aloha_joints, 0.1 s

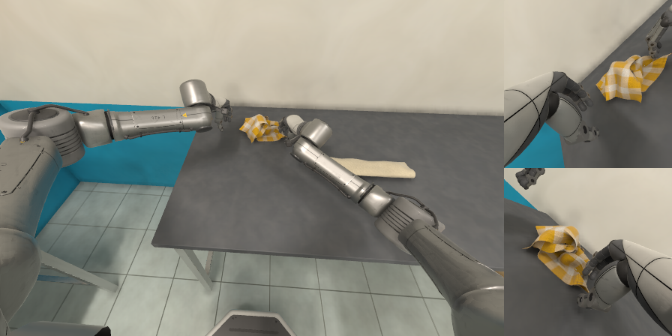R joints 44 26 -44 77 15 -38 39, 829 -98 834, 38 14 -91, 85 32 41, 37, tips 14 24 134, 25 77 135, 6 77 135, -11 78 131. L joints 70 47 -78 89 42 -47 61, 804 150 902, 14 -3 -99, -96 25 -14, 40, tips 14 -23 134, 25 -79 135, 6 -79 135, -11 -79 131. Torso joints 690. Base. Head 3 48. Camera 136 5 1387, 67 4 -75, 5 -100 0
[1.217, 0.826, -1.365, 1.551, 0.733, -0.819, 1.072, 0.39, 0.014, -0.023, 0.134, 0.025, -0.079, 0.135, 0.006, -0.079, 0.135, -0.011, -0.079, 0.131, 0.767, 0.448, -0.774, 1.346, 0.257, -0.672, 0.676, 0.35, 0.014, 0.024, 0.134, 0.025, 0.077, 0.135, 0.006, 0.077, 0.135, -0.011, 0.078, 0.131, 0.690, 0.000, 0.000, 0.000, 0.054, 0.836]

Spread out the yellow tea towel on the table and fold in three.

[1.217, 0.826, -1.365, 1.551, 0.734, -0.819, 1.072, 0.38, 0.014, -0.022, 0.134, 0.025, -0.079, 0.135, 0.007, -0.080, 0.135, -0.011, -0.079, 0.131, 0.768, 0.446, -0.775, 1.338, 0.257, -0.666, 0.674, 0.33, 0.014, 0.026, 0.134, 0.025, 0.076, 0.135, 0.006, 0.078, 0.135, -0.011, 0.077, 0.131, 0.690, 0.000, 0.000, 0.000, 0.054, 0.835]
